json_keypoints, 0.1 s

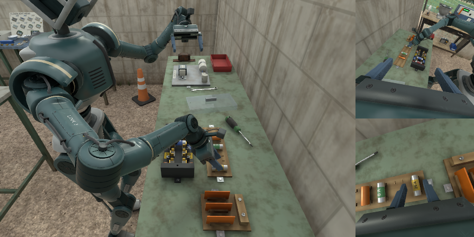R 559 -217 52, 57 0 -82, 0 -100 0, 42. L 453 193 330, 12 -86 -50, -99 -15 3, 110. Camera 437 -706 623, -3 80 -61, 100 3 -2
{"right": {"points": [491.2, -216.6, 150.7, 559.1, -185.6, 51.8, 559.0, -248.0, 51.8]}, "left": {"points": [439.0, 296.3, 390.1, 388.8, 183.4, 332.3, 517.3, 203.1, 328.3]}}

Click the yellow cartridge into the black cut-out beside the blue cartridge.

{"right": {"points": [495.6, -217.1, 131.2, 563.6, -186.2, 32.2, 563.4, -248.6, 32.3]}, "left": {"points": [439.6, 296.3, 389.9, 389.3, 183.3, 332.0, 517.7, 203.0, 328.0]}}
